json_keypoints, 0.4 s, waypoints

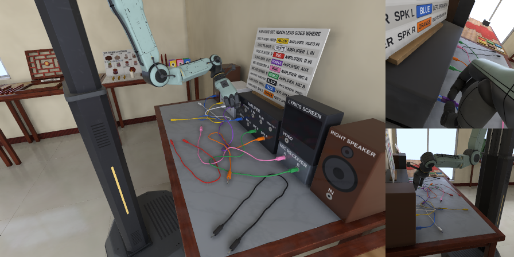R 538 -113 895, 24 -10 -97, -39 -92 0, 0, tips 22 42 128, 25 66 131, 8 55 75, -14 52 67. Base. Camera -145 -803 1310, 45 75 -49, 84 -54 -6
{"arm": {"points": [509.0, -101.8, 1011.3, 541.6, -104.1, 895.5, 533.9, -122.5, 895.4], "thumb": [22.4, 42.2, 128.3], "index": [24.7, 65.8, 130.9], "middle": [8.3, 54.6, 75.2], "ring": [-14.1, 52.2, 67.1]}, "base": [0.0, 0.0, 0.000]}

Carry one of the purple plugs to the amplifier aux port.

{"arm": {"points": [511.2, -102.1, 1011.4, 548.7, -106.4, 897.0, 540.7, -125.1, 896.9], "thumb": [24.4, 56.2, 121.3], "index": [27.1, 53.8, 123.9], "middle": [8.3, 54.7, 75.2], "ring": [-14.0, 52.2, 66.7]}, "base": [0.1, 0.0, 0.000]}
